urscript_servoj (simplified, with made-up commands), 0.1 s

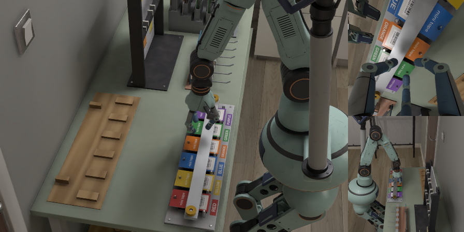R joints -8 8 143 -1 20 9, 268 42 884, 0 1 -100, 100 -1 0, 41, tips 0 -29 147, 25 15 146, -24 15 146. Torso joints 255. Base. Camera 104 1310 2121, 14 -72 -68, -98 -19 0
servoj([-0.1344, 0.1408, 2.4905, -0.0240, 0.3542, 0.1644])
rq_move(181)
set_thumb([0.000, -0.029, 0.147])
set_index([0.025, 0.015, 0.146])
set_middle([-0.024, 0.015, 0.146])
set_torso([0.255])
set_base([0.000, 0.000, 0.0000])

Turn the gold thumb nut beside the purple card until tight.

servoj([0.0425, 0.1251, 2.5186, 0.0075, 0.3399, -0.3017])
set_index([0.025, 0.015, 0.147])
set_middle([-0.024, 0.015, 0.147])
